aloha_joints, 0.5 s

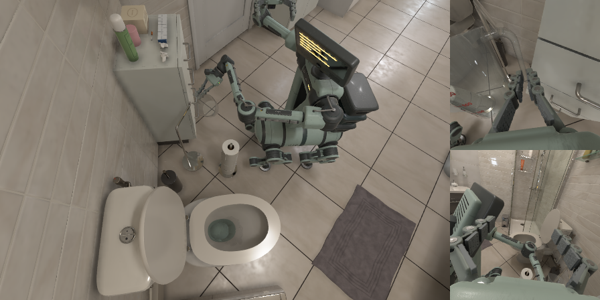R joints 74 59 -12 125 -45 58 1, 319 -83 1039, 8 99 -7, 100 -8 -4, 116. L joints 80 -11 -90 71 32 -104 -60, 642 -118 573, 67 36 -64, 60 -77 19, 9. Torso joints 47. Camera 575 661 1518, -6 -41 -91, -100 7 3
[1.390, -0.196, -1.577, 1.236, 0.561, -1.822, -1.052, 0.08, 1.292, 1.026, -0.213, 2.188, -0.777, 1.012, 0.009, 1.00, 0.047]

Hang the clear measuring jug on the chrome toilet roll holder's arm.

[1.404, -0.223, -1.560, 1.091, 0.619, -1.820, -1.167, 0.00, 1.292, 1.026, -0.213, 2.188, -0.777, 1.012, 0.009, 1.00, 0.047]
